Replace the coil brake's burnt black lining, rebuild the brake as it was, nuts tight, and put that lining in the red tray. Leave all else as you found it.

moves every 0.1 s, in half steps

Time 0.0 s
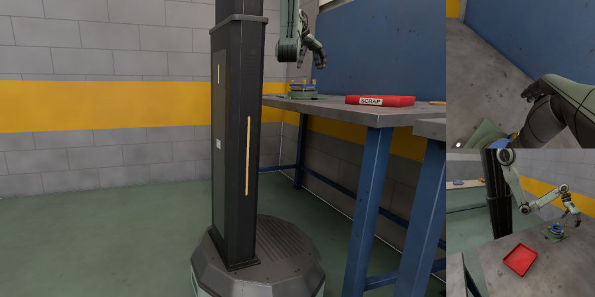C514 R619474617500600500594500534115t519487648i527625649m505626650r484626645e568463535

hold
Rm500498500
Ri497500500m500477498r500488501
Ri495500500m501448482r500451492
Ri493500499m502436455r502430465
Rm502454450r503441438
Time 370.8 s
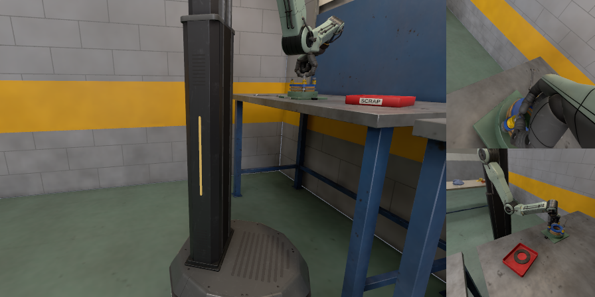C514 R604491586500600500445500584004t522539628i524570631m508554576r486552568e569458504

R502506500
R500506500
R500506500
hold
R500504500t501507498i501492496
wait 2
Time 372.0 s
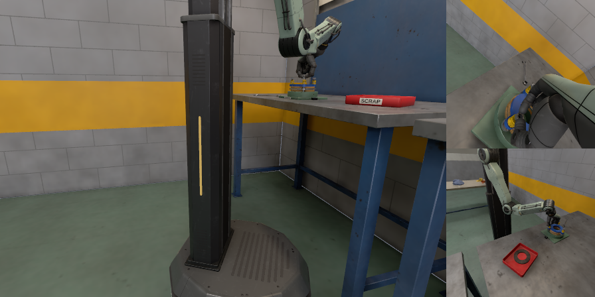C514 R605492586500600500465500594004t522539628i524570631m508554576r486552568e564461500

R500506496500572500500
R498504496500576500500
R498504496500574500500
R498506496500572500500
R498506496500570500500
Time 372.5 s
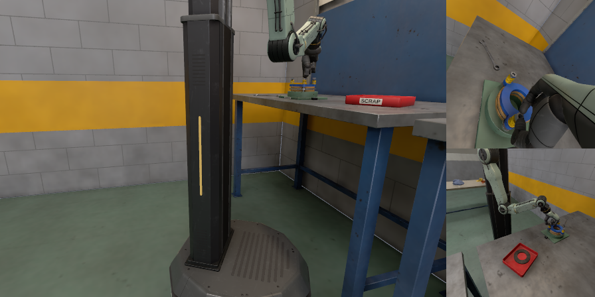C514 R605492585500600500533500594004t521539628i524570631m508554576r486552568e552466492

R498504496500568500500
R498504496500566500500
R496504496500566498500
R496504496500570498500
R496504496500570500500
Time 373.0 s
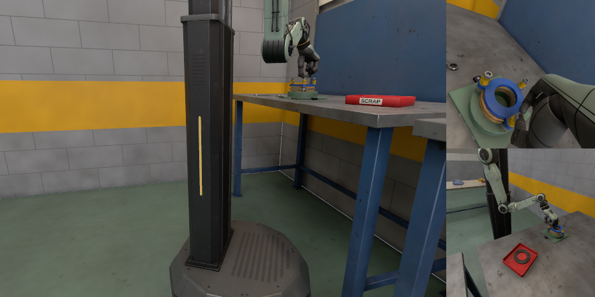C514 R605492585500600500583500555004t522539628i524570631m508554576r486552568e547467492

R496506498498572500500
R496506498498576500500
R496504498500578500500
R496504498500578500500
R496504500498558500500
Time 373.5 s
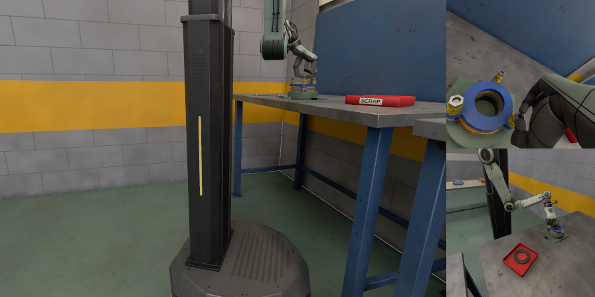C514 R604492584500600501599500486004t522539628i524570631m508554576r486552568e548462506

R498504500498526500500
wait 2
Rt501505499i501494497
Rt500501500i500498499
Rt500499500i500501500
hold
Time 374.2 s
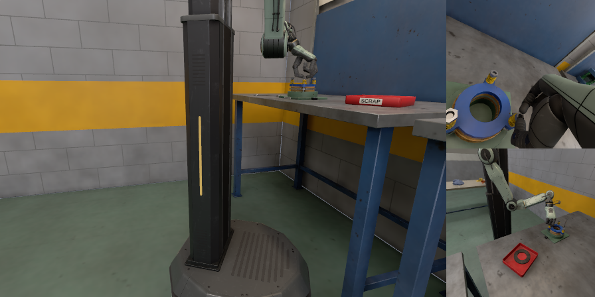C514 R604492584500600500597500475004t521539628i524570631m508554576r486552568e548461510

Rt500498500i500501500
Ri500501500
Rt500496501i499504500
Rt500494500i499508499m500499504r500498504
Rt500496500m500498508r500499506
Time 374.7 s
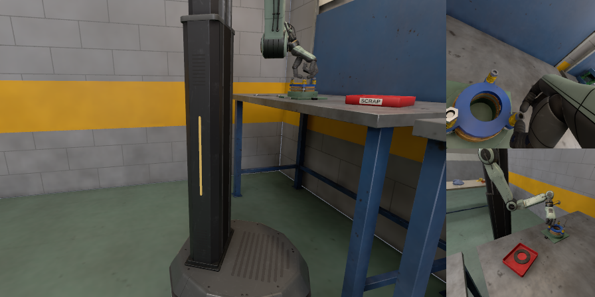C514 R604492584500600500597500475011t521534628i524576631m508554577r486551569e548461509

Rt501499500i500503500m500498509r500499506
R500498500m500500507r500499506
R500488500t501501500m500501505r500498505
R500478500t500501500m500501504r500498505
R500470500
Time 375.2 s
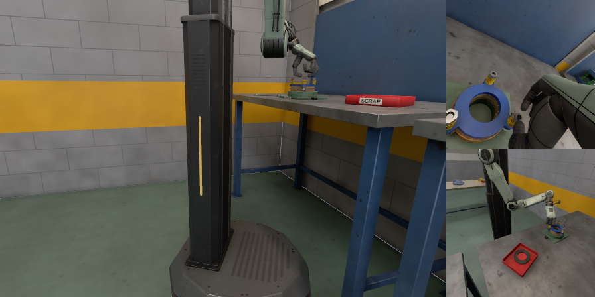C514 R604490584500600500597500475013t522534628i523579631m508553588r486549578e548461510

R500468500
R500470500
R500476500
R500486500
hold
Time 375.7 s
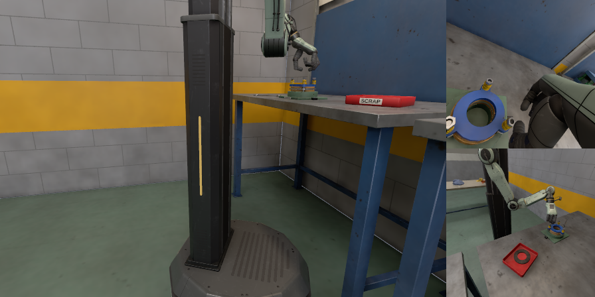C514 R604483584500600500597500475013t522534628i523579631m508553589r486548580e549460512

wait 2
Rt500499502i499502503
Rt500491511i497512513
Rt501477519i496529519
Rt501461517i497539513
Rt500466508i499531503
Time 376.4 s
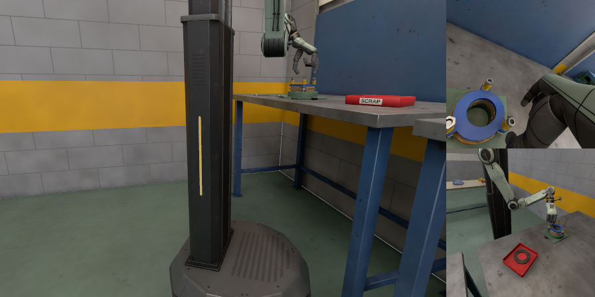C514 R604483584500600500597500475040t523518645i519602649m508553589r486548580e549460512

Rt497479500i501516498
Rt497490498i501505499
hold
Rt499501500
R498500500500498500500t500508501i500496501
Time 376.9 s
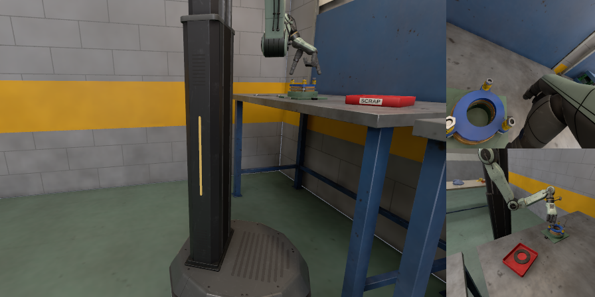C514 R604483584500600500597500475081t520489648i520625648m508553589r486548580e549460512

R496500500500492500500t500511501i500493502
R492500501500486500500t500512500i500491501
R490500499500482500500t499511500i499490501
R490502501500478500500t499511500i499490500
R488502501500472500500t500510500i500490500
